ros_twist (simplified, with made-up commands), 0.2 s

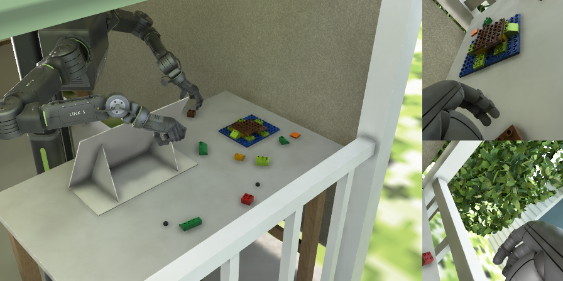R 418 -441 274, 34 0 -94, 94 0 34, 15, tips 14 20 91, 14 59 91, 5 37 62, -8 34 55, -17 33 50. L 428 186 48, 0 0 -100, -98 22 0, 46, tips 13 -10 104, 20 -69 105, 5 -69 105, -8 -34 55, -18 -33 50. Base. Camera 545 -1660 1077, -1 84 -55, 100 2 0

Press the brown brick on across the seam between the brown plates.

right_twist: {linear: {x: 0.000, y: 0.000, z: 0.000}, angular: {x: 0.00, y: 0.00, z: 0.00}}
right_gripper: {position: 0.015}
right_thumb: {thumb_x: 0.000, thumb_y: 0.000, thumb_z: 0.000}
right_index: {index_x: 0.000, index_y: 0.000, index_z: 0.000}
right_middle: {middle_x: 0.000, middle_y: 0.000, middle_z: 0.000}
right_ring: {ring_x: 0.000, ring_y: 0.000, ring_z: 0.000}
right_little: {little_x: 0.000, little_y: 0.000, little_z: 0.000}
left_twist: {linear: {x: 0.005, y: -0.006, z: -0.002}, angular: {x: 0.00, y: 0.00, z: 0.00}}
left_gripper: {position: 0.046}
left_thumb: {thumb_x: 0.000, thumb_y: 0.000, thumb_z: 0.000}
left_index: {index_x: 0.000, index_y: 0.000, index_z: 0.000}
left_middle: {middle_x: 0.000, middle_y: 0.000, middle_z: 0.000}
left_ring: {ring_x: 0.000, ring_y: 0.000, ring_z: 0.000}
left_little: {little_x: 0.000, little_y: 0.000, little_z: 0.000}
cmd_vel: {linear: {x: 0.000, y: 0.000}, angular: {z: 0.00}}
